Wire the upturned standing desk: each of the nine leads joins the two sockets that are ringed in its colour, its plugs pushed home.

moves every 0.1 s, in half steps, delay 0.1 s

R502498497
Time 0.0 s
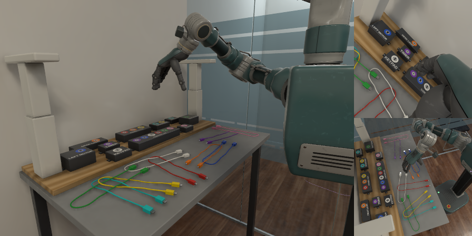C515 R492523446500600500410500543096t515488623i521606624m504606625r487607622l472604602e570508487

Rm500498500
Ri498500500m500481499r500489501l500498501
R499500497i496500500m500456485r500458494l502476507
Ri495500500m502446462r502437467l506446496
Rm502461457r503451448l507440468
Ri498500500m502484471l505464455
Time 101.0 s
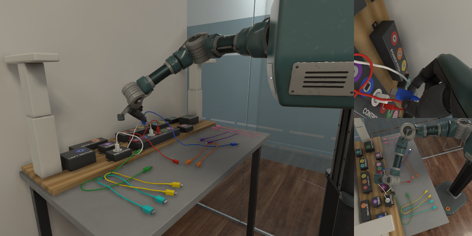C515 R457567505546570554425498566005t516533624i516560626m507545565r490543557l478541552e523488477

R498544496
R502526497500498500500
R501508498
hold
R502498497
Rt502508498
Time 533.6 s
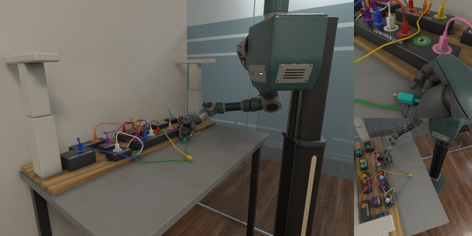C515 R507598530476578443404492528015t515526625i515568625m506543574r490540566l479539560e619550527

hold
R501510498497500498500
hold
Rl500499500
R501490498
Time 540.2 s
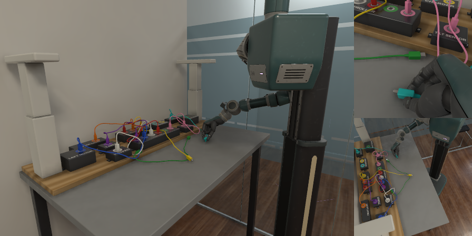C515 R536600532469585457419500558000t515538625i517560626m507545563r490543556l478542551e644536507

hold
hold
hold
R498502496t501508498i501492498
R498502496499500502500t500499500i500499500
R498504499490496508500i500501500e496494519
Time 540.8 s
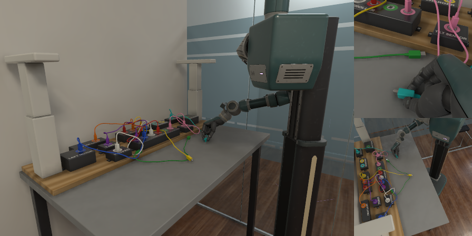C515 R536600532469585457419500558000t515538625i517560626m507545563r490543556l478542551e644536507

R498504503479492512500t500498500i500501500
R498506506475490514500t500498500i500502500e486512517
R497506505477492516500t500497500
R497504501485494511500t499492499i499505499m500499504r500500503l500499503
Rt499492499m500498507r500499504
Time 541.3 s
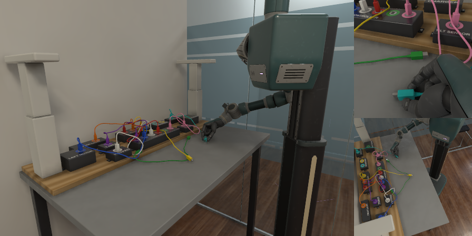C515 R536601533464573442415500553005t516534625i517563626m507545563r490543556l478542551e641538510

Rt499492499i499502499m500499507r501497504l501498506
Rt499495500i499500500m500500506r500499505
R498500499500498500500t499499500i499501500m499501505r500499506l501499505
R496498499500486500500t500506499i500496499m500500502r500500503l500500502
R492498502500472500500t501510498i501493498m500500497r500501498l500501498
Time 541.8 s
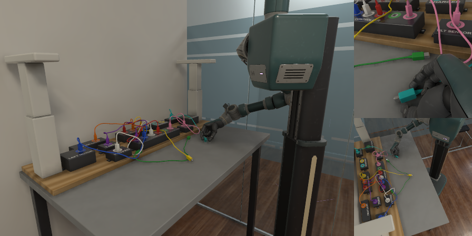C515 R536601533464571439414500551014t515526624i515567625m506543573r490540564l479539558e640539510

R491498503500464500500t500506499i500495499r500500497l501500497
R491500503501462498500t500504500i500497500m500500497r500500497l501500498
R492498502501464498500t500501500i500499500m500500497r500500497l500500498
R493498500501464498500t500502500m500500497l500500498
R493500500500468500500t500502500i500498500m500500497r500501498l500500498
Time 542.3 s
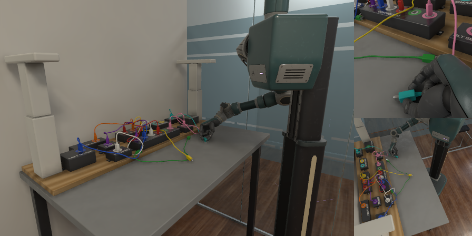C515 R535601533483571432403500524004t516533623i516562624m507543569r490540561l479540556e634540523

R493500500500472500500m500501498l500501498
R496500499500482500500
Ri500499500l500501500
Rm500500501r500500501
Rm500500502l501500501
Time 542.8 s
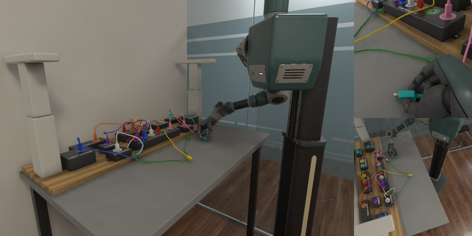C515 R535601534497572430400500504003t516534623i516561625m507544566r490541559l478541553e627540530

Rt500501500l501499501
R500502500i499500500m500500502r500500501l500499501
R499504502t500500501m500500502r500500502l500499502
Rm500500502
Rm500500502r500500502l501500502
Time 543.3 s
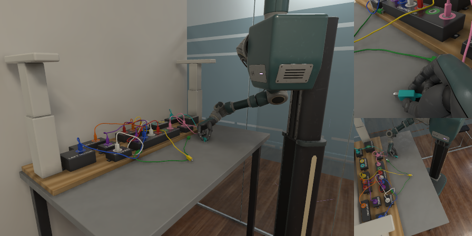C515 R535601534497571430400500504003t516534624i515561625m507544569r490541561l479540555e627540530

Rm500500502
Rr500499501l500500501
Rt499502500i500498500m499500502r500499501l500500501
Rt500507498i501494498m499500500
Rt500513495i502487496m500500498r500501498l500500498
Rt501517494i503484495m500500497r500500497
R498498499m500500497
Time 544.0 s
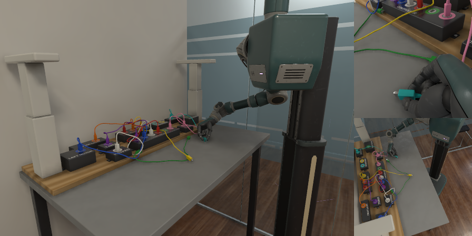C515 R535601534497572430400500504001t516536624i516560625m506544570r490541563l479540557e627540530

R498486499i502485494m500500497r500500497l501501498
R498468499t500513495i501487495m500500497l501501498
R496444502502500501500t500508498i501492498m500500497r500501497l500501498
R492426509505498503500t500506498i501494498m500500497l500500498e511468520
R480420522508492510500m500501498r499501498l500501498e499472529
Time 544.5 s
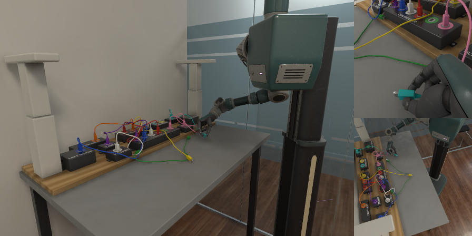C515 R534595534497572431400500504001t516536624i516560625m506544566r491541559l479541553e629538531

R469420534511488515500
R454420546515484520500r499501499
R444416549520482524500
R437420549524482524500
R436426546524482524500
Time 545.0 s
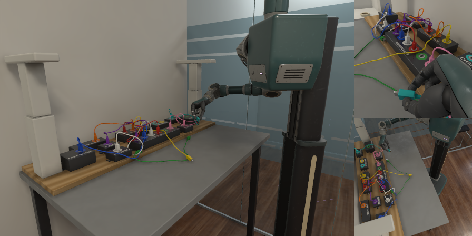C515 R524572546492580441402483490002t516536624i516560625m506545564r490542556l478542551e625533540

R433432544526482523500
R428438540526482523500e440484548
R425446538527482521500
R424452535530484521500t500508498i501493498r500501500
R423460534530486521500t500510497i501491497m500500499
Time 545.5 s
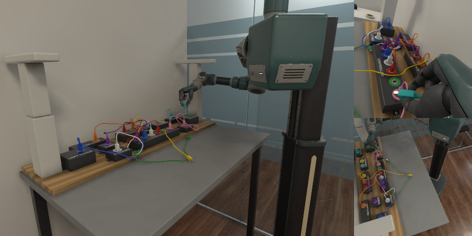C515 R506557558483590460410469469002t516536624i516560625m506545564r490542556l478542551e610530552

R421466533530486521500t500512497i502489497
R418474531531486519500t500513496i502487496r500500499e433474534
R417478528533486518500t501515495i503485495e434468532
R416486527533486518500t501516494i503484494e436470526
R415492524533488518500e432470524
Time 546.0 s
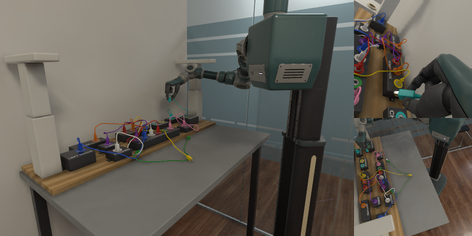C515 R484549568471594483421466449001t516536624i516559625m506545563r490543556l478542551e593524561

R412500522535490517500
R411508519535490517500
R411514519536490518500
R418518516535490517500
R448510508522494510500
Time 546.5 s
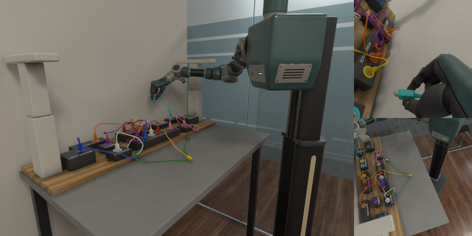C515 R460551575458590508431474432000t516537624i517559625m506545563r490543556l478542551e575516566

R483504500
R502500497t501513495i501487495r500501500
Rt500508497i500492497
Rt500506498i500494498
hold
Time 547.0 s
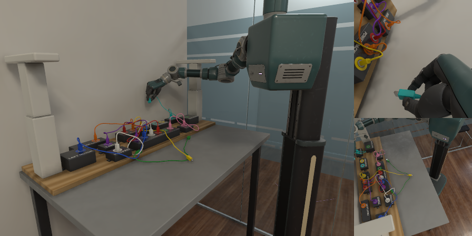C515 R456552577455588513433476429001t516536624i516559625m506545563r490543556l478542551e570515566

hold
B494502500
B482505500
B466509499
B453512499
B446514498
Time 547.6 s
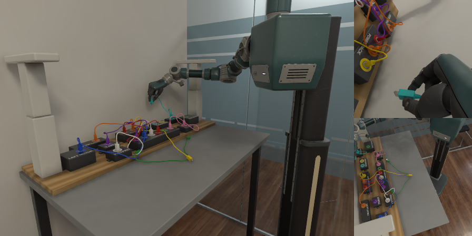C515 R461553575455588513433476429001t516536624i516560625m506545563r490543556l478542551e577515565

B444514499
B448513499
B457511499
B470507499
B486503500
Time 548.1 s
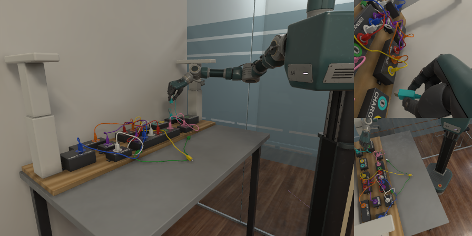C515 R491552570455588513433476430001t516536624i516560625m506545563r490543556l478542551e604516559

hold
hold
hold
hold
hold
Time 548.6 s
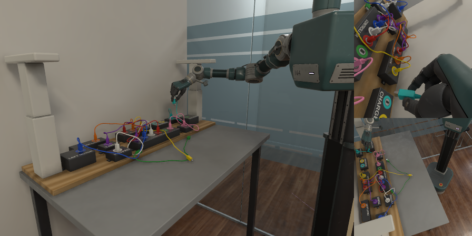C515 R493553570455588513433476430001t516536624i516560625m506545563r490543556l478542551e607516558

hold
hold
hold
R469514503515498506500
R435530509531496512500
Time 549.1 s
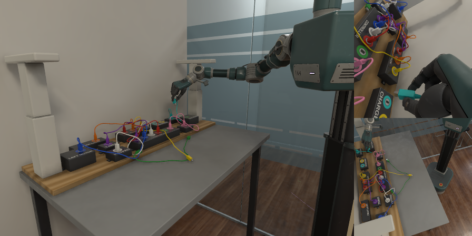C515 R494552570455588513433476430001t516536624i516560625m506545563r490543556l478542551e608516558

R414542511537494513500t500508498i501493498
R413546510537494513500t501510497i502491497
R416552505538494512500t501512496i502489496
R427556500535496510500t501513496i502487496
R446564497526498508500t501515495i502486495
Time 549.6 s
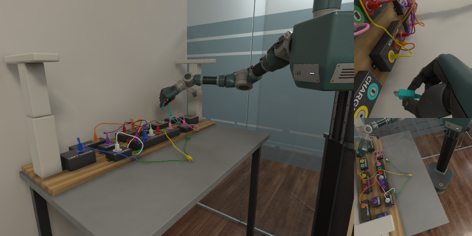C515 R473562574445576536438492422001t516536624i516559625m506545563r490543556l478542551e590525551

R466570496518498505500t501517494i502484494
R487560498t501516494
R498542496t501513495i503487495
R504520498t500508497i501492497
Rt500506498i501494498
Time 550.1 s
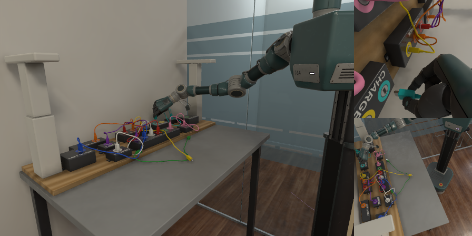C515 R464577575442568545439500421000t516537624i516559625m506545563r490543556l478542551e580532542

hold
hold
hold
hold
R505494496
hold
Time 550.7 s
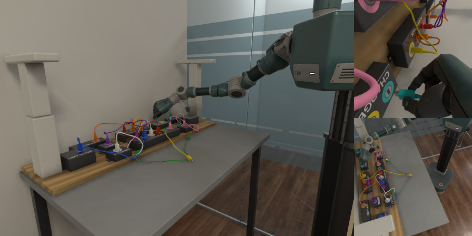C515 R464578575442568545439500421001t516536624i516560625m506545563r490543556l478542551e580533541

hold
hold
R504484501495500504500
R505474503490498508500
R495478511487498508500
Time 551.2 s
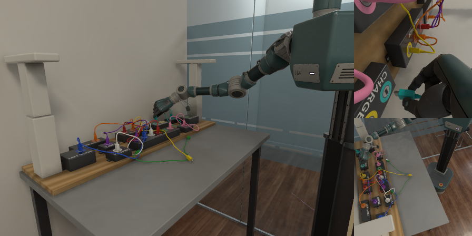C515 R464576575441568543439497421001t516536624i516560625m506545563r490543556l478542551e580533542

R485494514487498505500
R485510507492498504500
R496524499
R503528495
R509524494500502500500
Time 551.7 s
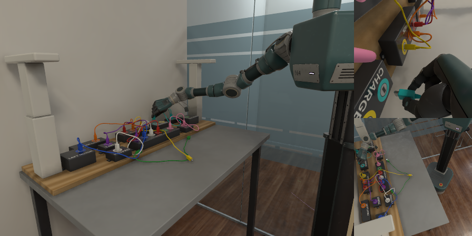C515 R461579578437568537441489420001t516536624i516560625m506545563r490543556l478542551e573532538

R526514484
R545504470
R557496464
R548494465e571510525
R514496488e514498507
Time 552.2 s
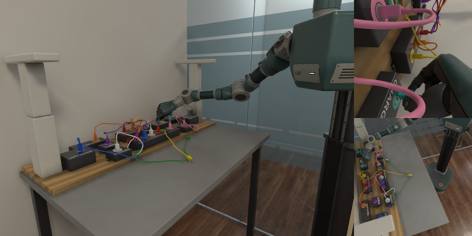C515 R470581572438569538440489421001t516536624i516560625m506545563r490543556l478542551e585537541

R479498512
R462496523
R469496517
R489496509
R505498503
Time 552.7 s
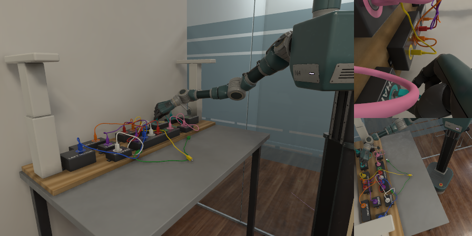C515 R464581575438569537440489421001t516536624i516560625m506545563r490543556l478542551e580535540

R507500500500494500500
R501500498500492500500
R495502497500504500500
R495502497502514501500
R498502499502504501500
